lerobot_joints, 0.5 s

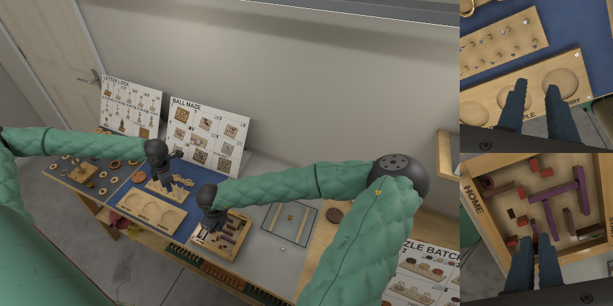R joints 98 16 -118 123 -101 68 -157, 522 70 96, 6 -6 -100, 99 -8 7, 7. L joints 86 70 -101 130 79 -80 28, 565 326 142, 0 0 -100, -56 -83 0, 22. Torso joints 775. Base. Camera 148 -209 989, 59 34 -73, 47 -88 -4
{"right_j1.pos": 98.1, "right_j2.pos": 15.9, "right_j3.pos": -118.3, "right_j4.pos": 123.2, "right_j5.pos": -101.1, "right_j6.pos": 68.1, "right_j7.pos": -156.9, "right_grip.pos": 6, "left_j1.pos": 85.7, "left_j2.pos": 69.8, "left_j3.pos": -100.7, "left_j4.pos": 130.4, "left_j5.pos": 78.6, "left_j6.pos": -79.6, "left_j7.pos": 27.8, "left_grip.pos": 20, "t1.pos": 775.4, "forward.pos": 0.0, "left.pos": 0.0, "turn_left.pos": 0.0}

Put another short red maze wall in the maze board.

{"right_j1.pos": 95.5, "right_j2.pos": 12.2, "right_j3.pos": -119.5, "right_j4.pos": 123.2, "right_j5.pos": -104.7, "right_j6.pos": 67.7, "right_j7.pos": -156.7, "right_grip.pos": 0, "left_j1.pos": 85.7, "left_j2.pos": 69.6, "left_j3.pos": -100.7, "left_j4.pos": 130.4, "left_j5.pos": 78.5, "left_j6.pos": -79.7, "left_j7.pos": 28.0, "left_grip.pos": 20, "t1.pos": 775.5, "forward.pos": 0.0, "left.pos": -0.1, "turn_left.pos": 0.0}
